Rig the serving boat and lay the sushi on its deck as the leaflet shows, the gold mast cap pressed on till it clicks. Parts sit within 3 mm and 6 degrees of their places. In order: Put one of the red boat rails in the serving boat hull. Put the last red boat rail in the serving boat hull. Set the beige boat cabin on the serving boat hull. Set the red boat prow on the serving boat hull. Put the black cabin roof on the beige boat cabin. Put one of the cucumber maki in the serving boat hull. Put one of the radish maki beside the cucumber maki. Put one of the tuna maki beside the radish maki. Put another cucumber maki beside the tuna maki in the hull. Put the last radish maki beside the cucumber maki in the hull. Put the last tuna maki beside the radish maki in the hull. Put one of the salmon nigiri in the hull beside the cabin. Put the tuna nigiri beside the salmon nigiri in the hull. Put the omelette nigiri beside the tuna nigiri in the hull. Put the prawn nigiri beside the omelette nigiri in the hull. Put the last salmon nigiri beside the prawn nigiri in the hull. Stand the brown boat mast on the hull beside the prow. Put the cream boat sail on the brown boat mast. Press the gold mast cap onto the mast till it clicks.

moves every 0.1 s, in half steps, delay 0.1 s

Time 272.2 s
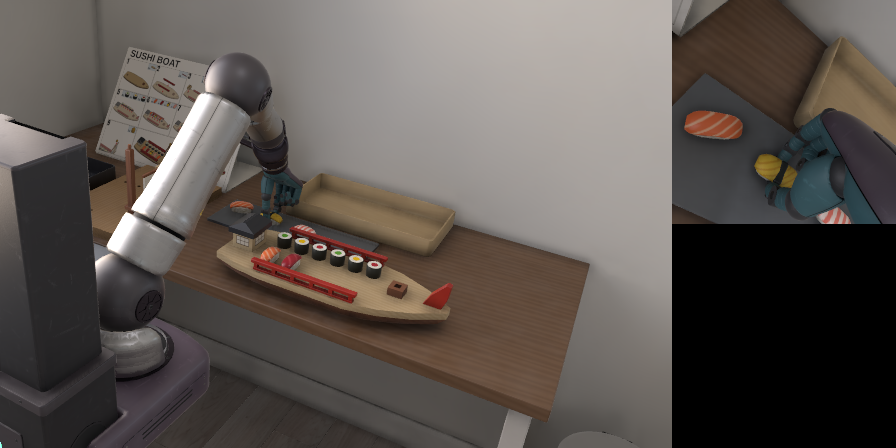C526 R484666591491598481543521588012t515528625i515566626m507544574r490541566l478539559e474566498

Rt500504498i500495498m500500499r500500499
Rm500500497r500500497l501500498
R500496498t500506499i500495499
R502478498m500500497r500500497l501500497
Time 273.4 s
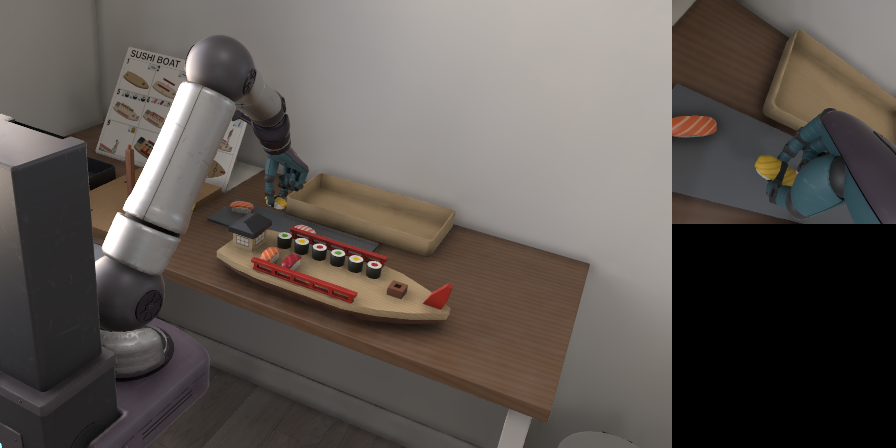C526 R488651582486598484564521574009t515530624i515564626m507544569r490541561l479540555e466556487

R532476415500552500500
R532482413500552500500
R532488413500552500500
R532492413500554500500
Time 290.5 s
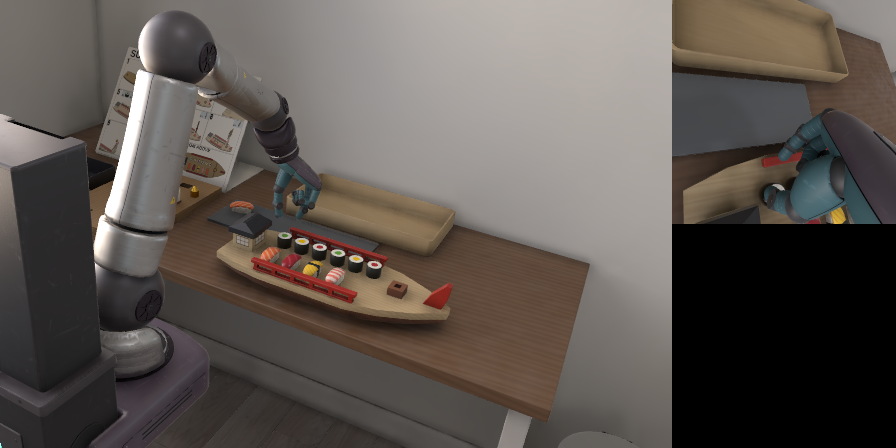C526 R494646559482598489585521549018t515524624i516570626m506543574r490540566l478539559e458549474

R449504576502448500500
R449504576502448500500
R449504578502448502500
R449504578500448502500
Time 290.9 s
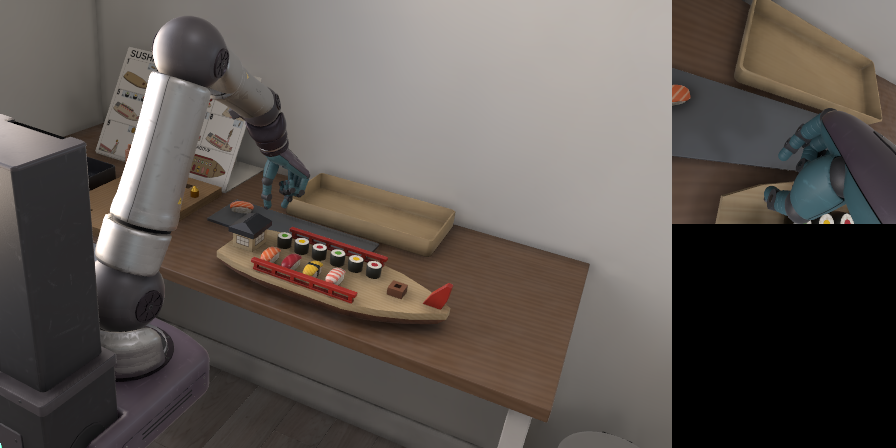C526 R486647571486598485568521571018t515524624i516570626m506543574r490540566l478539559e461552480

R451504576500448500500
R451506576500448500500
R449510576502448500500
R449514576502448500500
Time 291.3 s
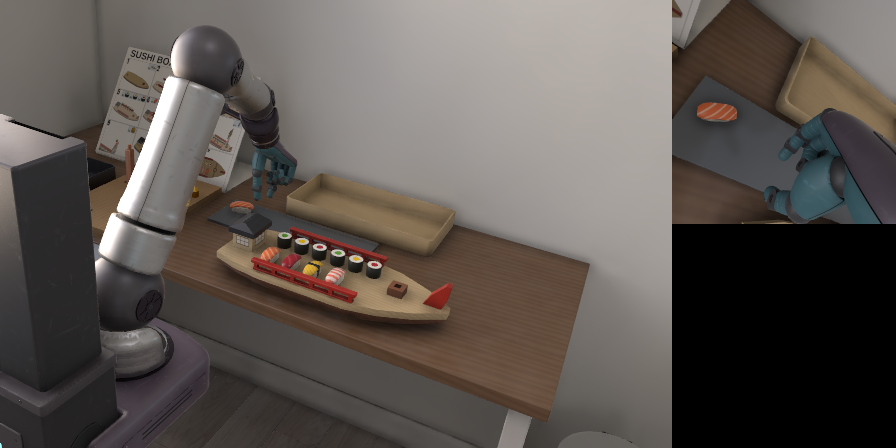C526 R478648583491598481546521586018t515524624i516570626m506543574r490540566l478539559e466556488

R449518574502448500500
R451524572502448500500
R453532568502448502500
R461542558502452502500
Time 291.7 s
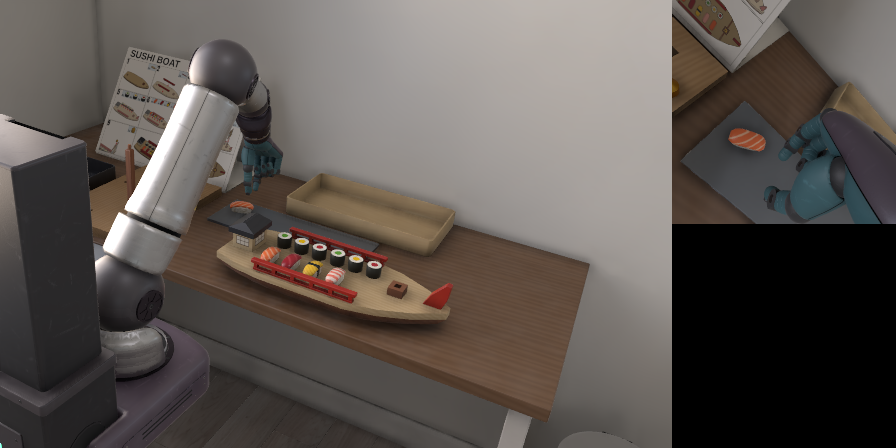C526 R471651595496598479520521596018t515524624i516570626m506543574r490540566l478539559e471563497

R472548543500462502500
R483544527500476500500
hold
R496514504
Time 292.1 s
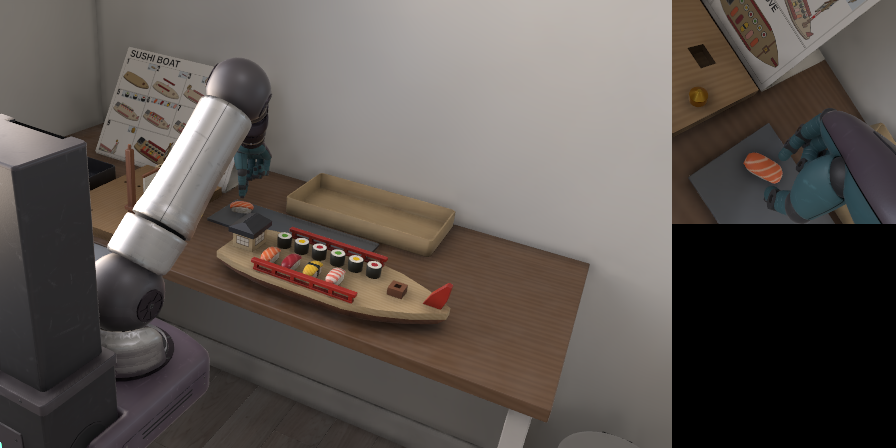C526 R466659602500598479501521598018t515524624i516570626m506543574r490540566l478539559e474570503

R500504500502498500500
hold
hold
hold
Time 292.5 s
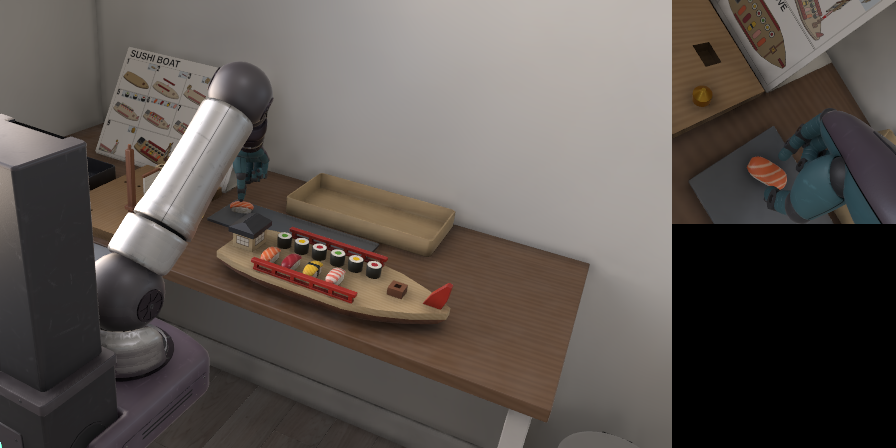C526 R466660602500598479499521598018t515524624i516570626m506543574r490540566l478539559e475571503

R500512496t500497500i499502500
R500526496500502500500e510512508
R500538496t500498500e509516512
R502536498
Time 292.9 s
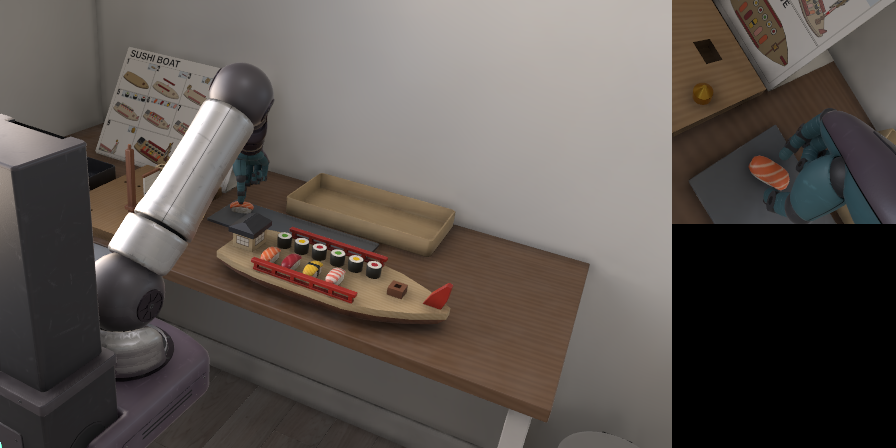C526 R466663602500598479500521598021t515521625i515572626m506543574r490540566l478539559e475572504

R500526498
hold
hold
hold
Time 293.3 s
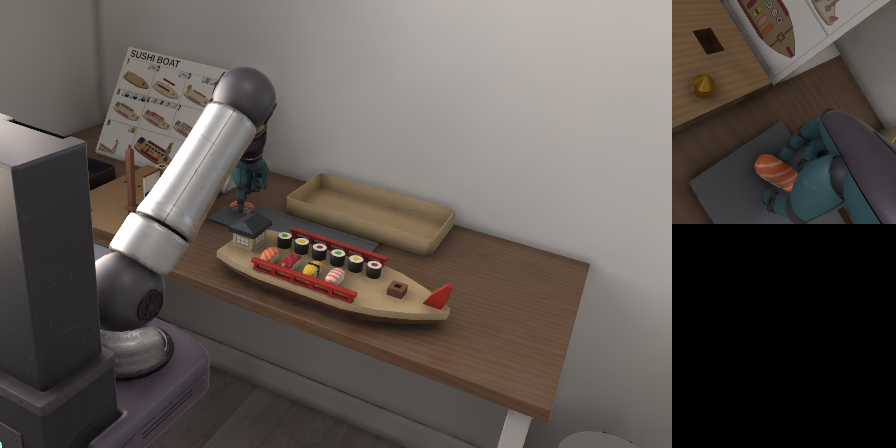C526 R466666602500598479500521598021t515521624i515572626m506543574r490540566l478539559e476573505

hold
Rt500506500i500494500
hold
Rt500506500i500493500
Rt500505500i500493500
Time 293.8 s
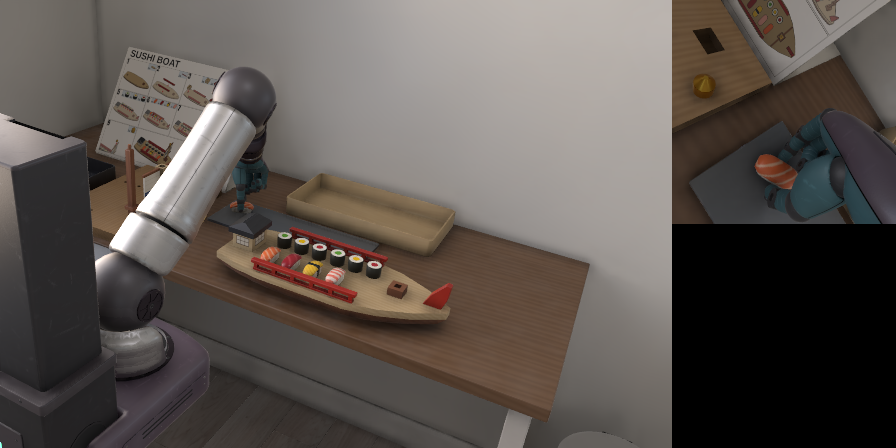C526 R466666602500598479500521598013t515527625i515567626m506543574r490540566l478539559e476573505

Rt500505500i501493500
Rt501503499i501496499
R502496498t501504498i501495498m500500498r500501498l501500498
R502480498m500500497r500500497
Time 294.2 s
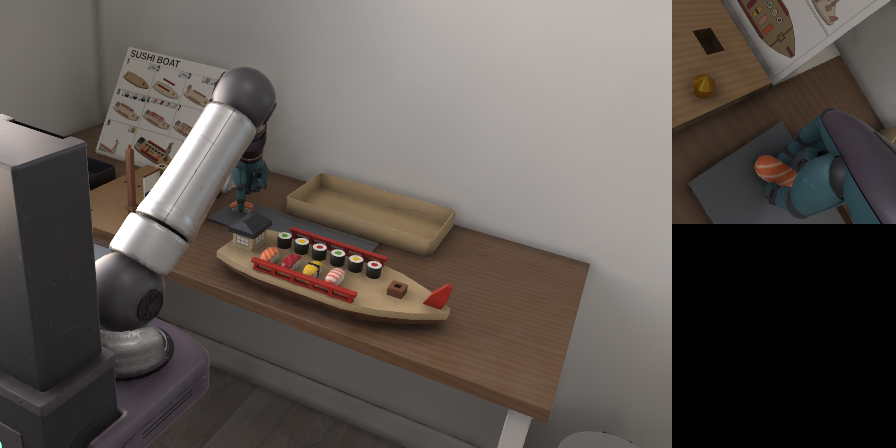C526 R466666602500598479500521598011t515528624i515564626m506543574r490540565l478539559e476573505

R502460496500502500500t500507499i500494499l501500497
R509436486500510500500m500500497r500500497
R517424475500520500500
R530424457500532500500t500505499i501494498m500500498r500501498l500501498
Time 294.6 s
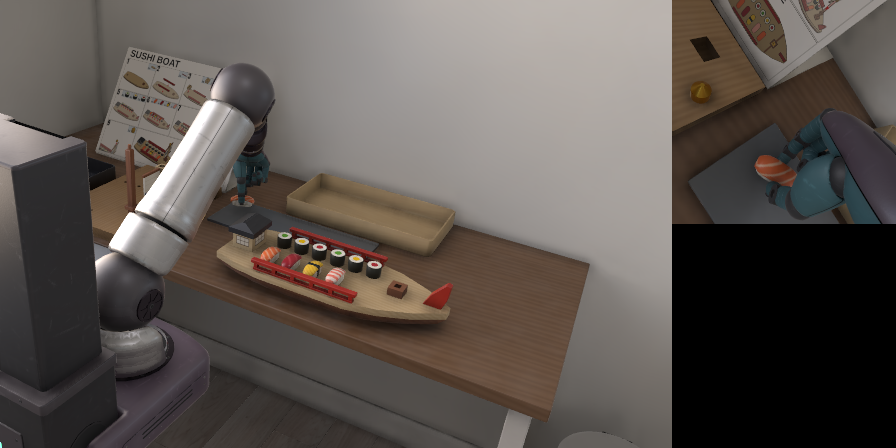C526 R467659601499598479504521598009t515529624i515564626m507544570r490540562l479539556e475569502

R541434444500542500500
R549446434500548500500
R553458426500550500500
R557470422500550500500
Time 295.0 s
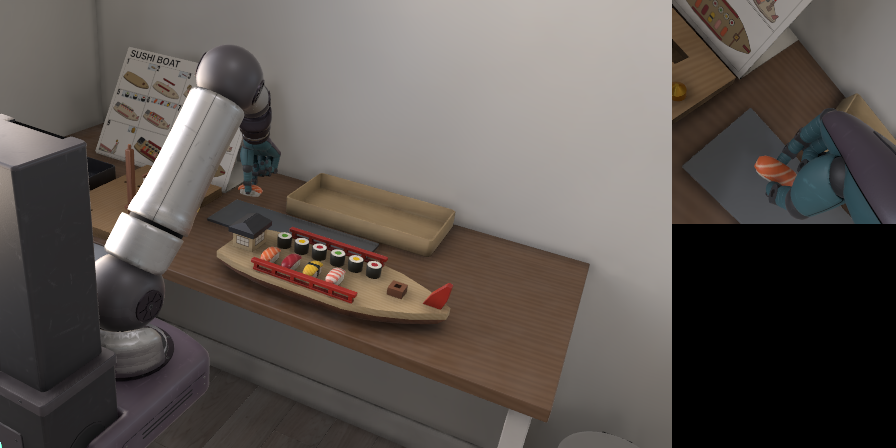C526 R473650592495598480526521594009t515529624i515563625m507544569r490541561l479540555e470561493

R558480418500550500500
R560486419500550500500
R560490417500550500500
R560494417500550500500
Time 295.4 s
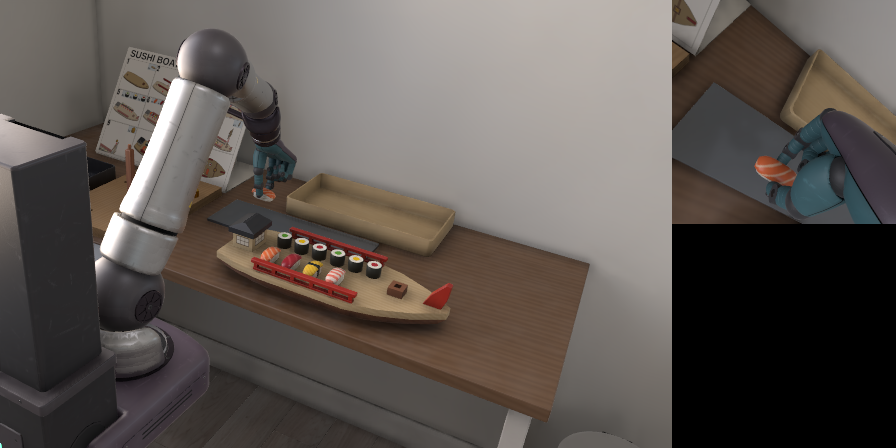C526 R482647580489598483550520584009t515529624i515563625m507544569r490541561l479540555e465554484

R560496417500550500500
R560496417498550500500
R560496417498550500500
R558496416498550500500
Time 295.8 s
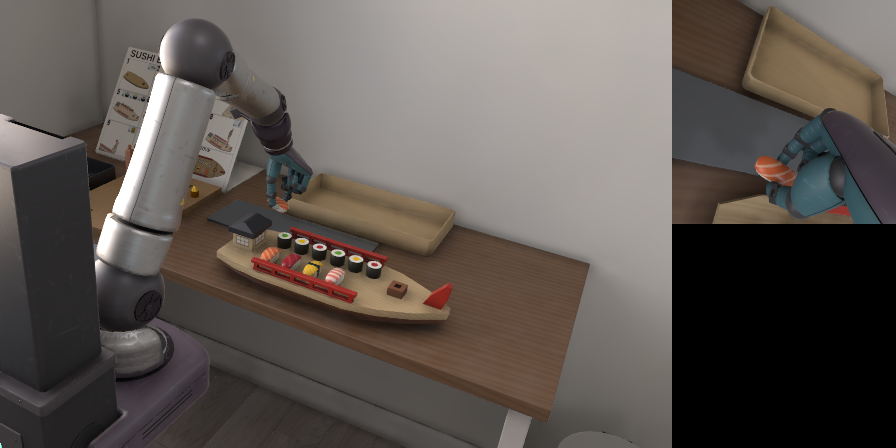C526 R491647568485598486571521568009t515529624i515563625m507544569r490541561l479540555e461550478

R558496416500550500500
R558498416500550500500
R560498417500550500500
R560498417500550500500
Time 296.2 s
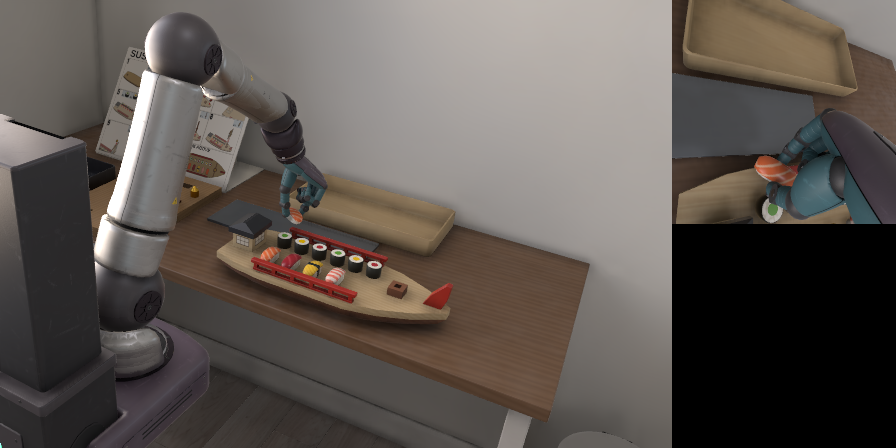C526 R500647555481598490586521546009t515529624i515563625m507544569r490541561l479540555e458548473

R560496417500550500500
R558496416500550500500
R558496416498550500500
R558498416498552500500
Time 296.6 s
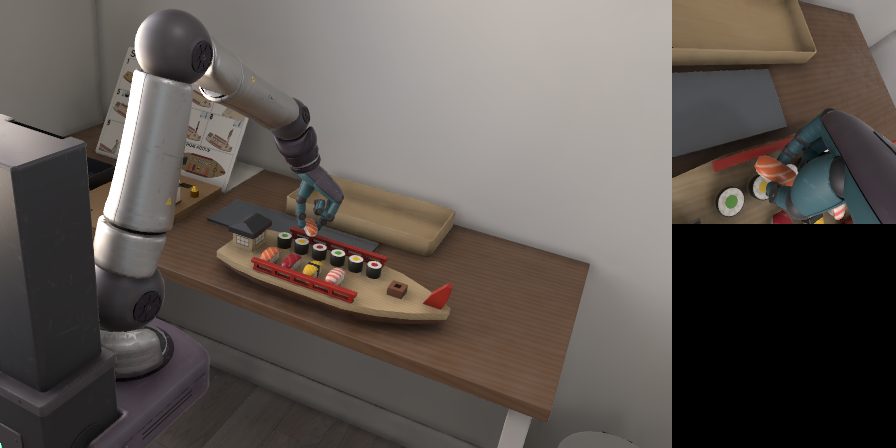C526 R509646543479598496595521522009t515529624i515563625m507544569r490541561l479540555e456547469

R558498416498552500500
R558498416500550498500e503496482
R556498416500550498500
R556498414500550500500
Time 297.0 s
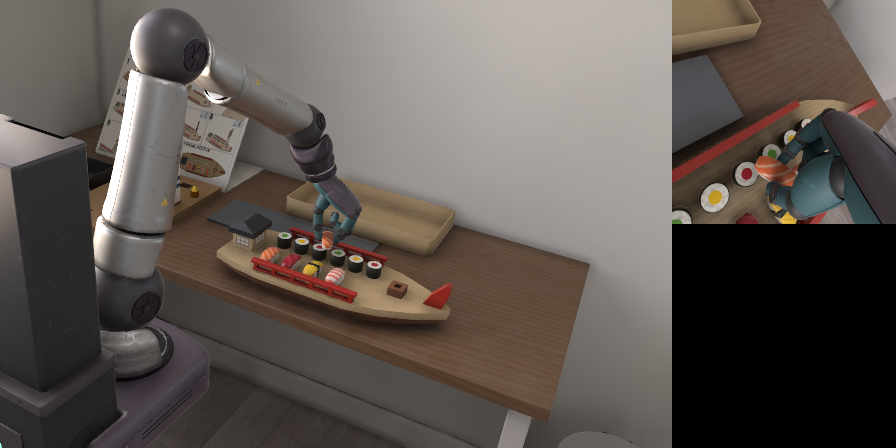C526 R518646531479598501598521495009t515529624i515563625m507544569r490541561l479540555e456546467

R556502416500550500500
R556508416500550500500
R554516420500548500500
R545526434500540500500
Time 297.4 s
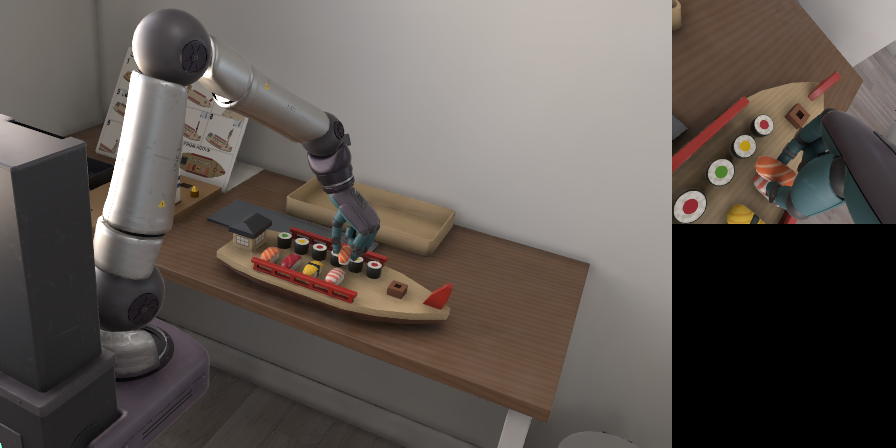C526 R527647519480598507593521470009t515529624i515563625m507544569r490541561l479540555e457546466

R532534451500528500500
R519528471498516500500
hold
R502506494
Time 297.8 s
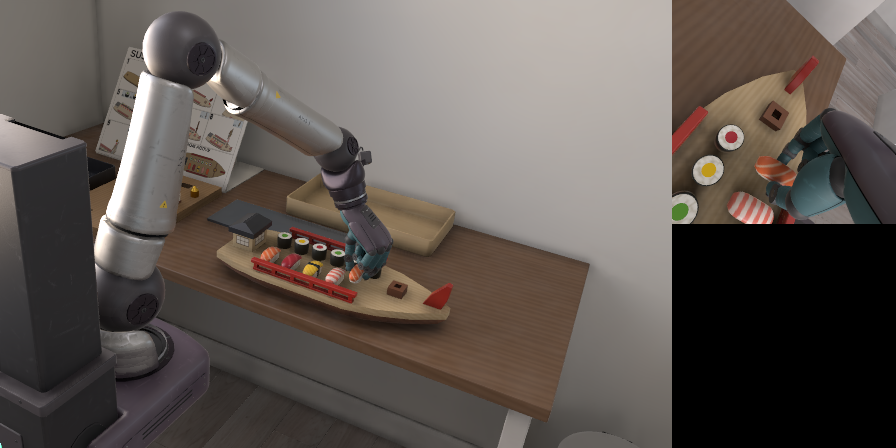C526 R531652513481598509588521458009t515529624i515563625m507544569r490541561l479540555e460547468

Rt501505499m500500499
hold
hold
R500514498500502500500
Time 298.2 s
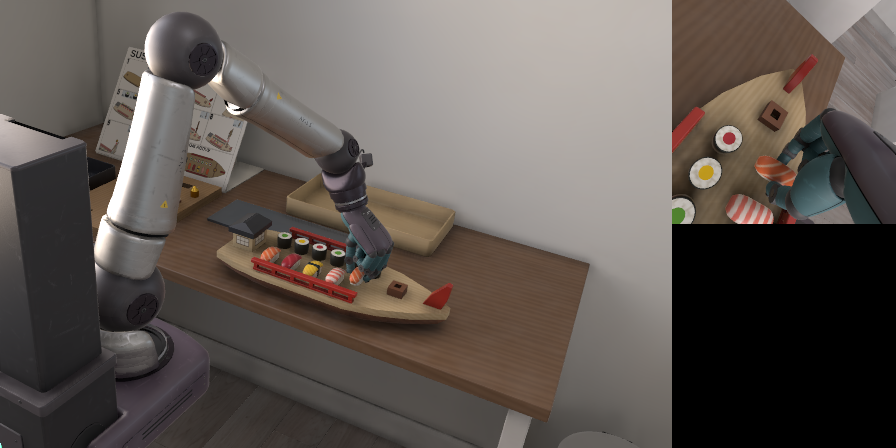C526 R531652513481598508588521458009t515529624i515563625m507544568r490541561l479540555e460547468

R502526496502504500500
R502532496
R500526496
R500516498500502500500
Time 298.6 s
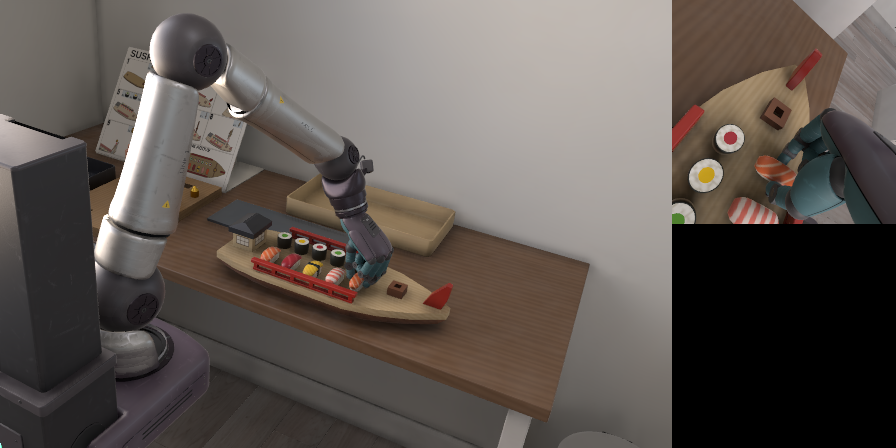C526 R532656512481598509588521457009t515529624i515563625m507544568r490541561l479540555e461548470

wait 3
Rt501504499i500497499
Rt500501500i500499500
Rt500499500i500501500
Rt500497500i500503500
Rt500495500i500505500
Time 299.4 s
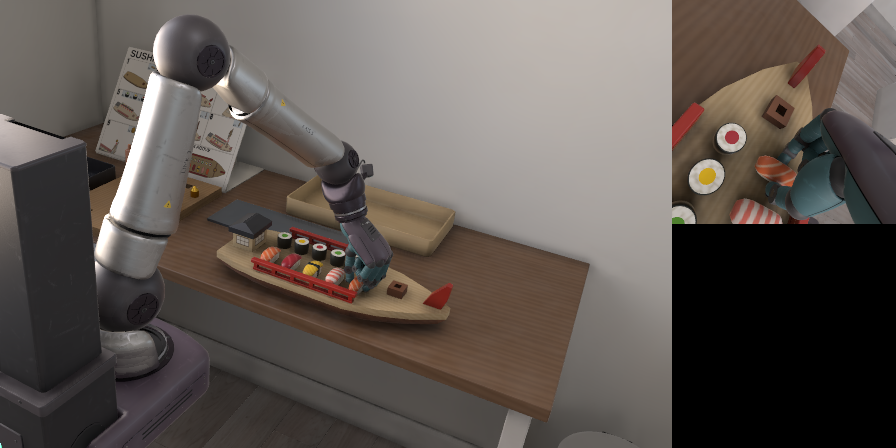C526 R532657512481598509587521456011t515528625i515564626m507544568r490541561l479540555e462548470

Rt500495500i500506500m500500502r500500502l500500502
Rt500497500l500499503
Rt500499500l500499504
Ri499503500m500500502r500500502
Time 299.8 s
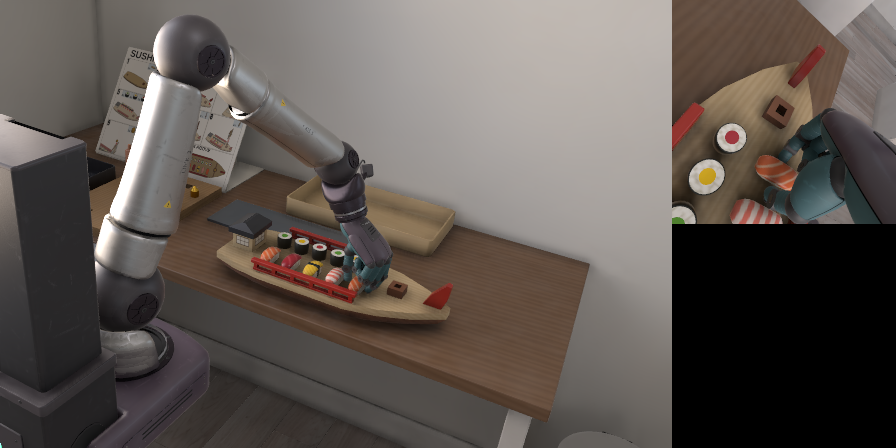C526 R532657513481598509587521456018t515523625i515568625m507544570r490541562l478540557e462548470

Rt500501500r500500502
Rm499500502r500500502
Rm499500502r500500502l501500501
Rm500500502
Rm500500502
hold
R500498498
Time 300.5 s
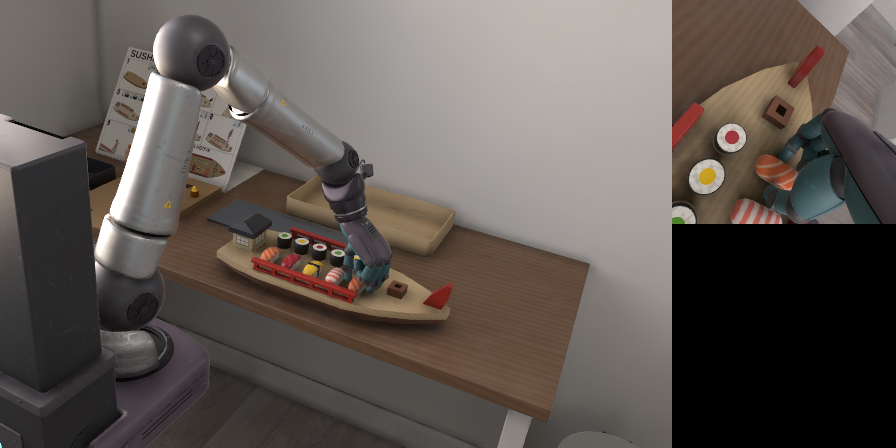C526 R532657513481598509587521456018t515524625i515570625m506543574r490541566l479539560e462548470

R500486498
R498470498i500501501
R498450500500498498500
R492436506500494498500i500498500
R471426527500484498500
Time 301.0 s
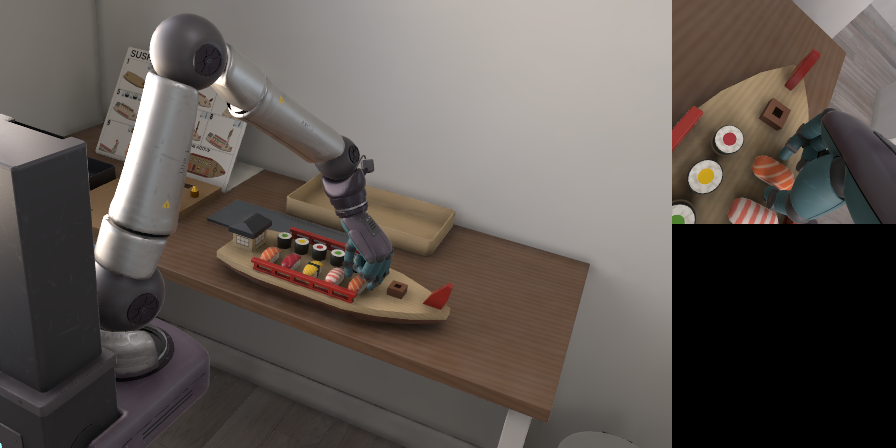C526 R532653513481598509588521456018t515524625i515572626m506543574r490541566l479539560e459547468

R448424552498470496500
R423432575498460496500
R406444590498454494500
R398454598498452494500
